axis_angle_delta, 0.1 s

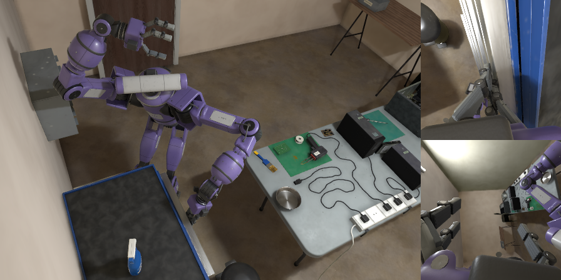R 242 143 805, -23 95 -22, -18 -26 -95, 128. L 535 375 55, 23 -24 -94, 65 -68 33, 0. Camera 1260 531 1555, -64 -11 -76, -29 95 11

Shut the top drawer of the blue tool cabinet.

right position: 0.0 -0.1 0.0
left position: 0.3 -0.3 0.2; rotation: -0.30 -0.94 -0.15 0.2
